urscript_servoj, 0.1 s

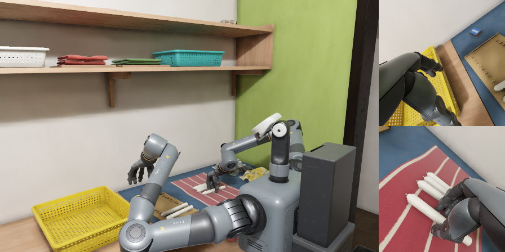R joints 119 82 -122 114 -106 49 -110, 544 -212 17, 1 0 -100, 99 -12 1, 25, tips 16 26 124, 25 68 125, 6 67 125, -14 68 121. L joints 44 76 -10 130 74 -98 53, 513 247 201, 0 0 -100, -100 0 0, 96, tips 17 13 122, 29 -106 123, 6 -107 125, -18 -107 121. Torso joints 463. Base. Camera -389 834 663, 72 -67 -20, -69 -73 -2
servoj([2.0714, 1.4272, -2.1264, 1.9983, -1.8586, 0.8479, -1.9174]) # right
rq_move(188) # right
set_thumb([0.016, 0.026, 0.124]) # right
set_index([0.025, 0.068, 0.125]) # right
set_middle([0.006, 0.067, 0.125]) # right
set_ring([-0.014, 0.068, 0.121]) # right
servoj([0.7766, 1.3337, -0.1826, 2.2678, 1.2967, -1.7061, 0.9309]) # left
rq_move(0) # left
set_thumb([0.017, 0.013, 0.122]) # left
set_index([0.029, -0.106, 0.123]) # left
set_middle([0.006, -0.107, 0.125]) # left
set_ring([-0.018, -0.107, 0.121]) # left
set_torso([0.463])
set_base([0.000, 0.000, 0.0000])

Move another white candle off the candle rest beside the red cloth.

servoj([2.0977, 1.4533, -2.1117, 2.0027, -1.8190, 0.8769, -1.9599]) # right
rq_move(187) # right
set_ring([-0.015, 0.068, 0.121]) # right
servoj([0.7757, 1.3343, -0.1810, 2.2690, 1.2974, -1.7063, 0.9313]) # left
